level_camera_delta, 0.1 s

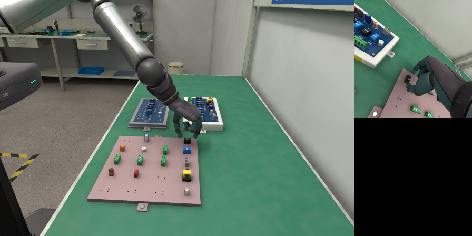R 43 388 656, 0 100 0, 100 0 -6, 21, tips 15 22 124, 15 71 125, 7 43 74, -10 40 66, -21 39 60. Base. Camera 422, 1 45 89, 100 -2 0

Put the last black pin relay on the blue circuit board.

R500507500500499500496t500504500i500496500m500500500r500500500l500500499 B500500500
